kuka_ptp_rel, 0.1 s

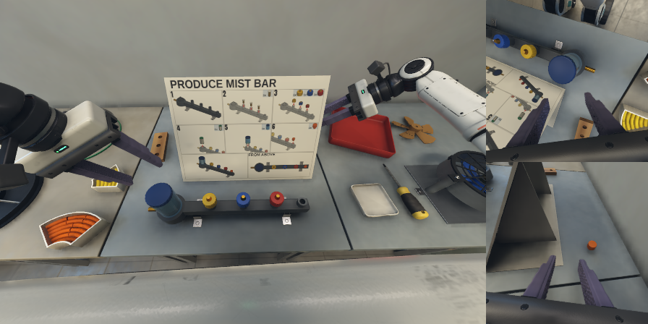R joints 67 52 -61 60 116 -76 105, 598 -293 95, 21 68 -70, 96 -27 2, 45. L joints 85 74 -69 136 -85 84 -91, 360 221 167, 22 -23 -95, -40 87 -30, 70. Torso joints 374. Base. Head -3 54. Camera 143 -4 483, 59 -3 -81, -5 -100 0

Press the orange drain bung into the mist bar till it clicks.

R: PTP_REL {A1 0.85, A2 -3.79, A3 0.01, A4 -4.68, A5 -1.02, A6 1.04, A7 0.17}
L: PTP_REL {A1 -0.95, A2 2.46, A3 0.58, A4 -0.23, A5 0.35, A6 -2.99, A7 7.06}
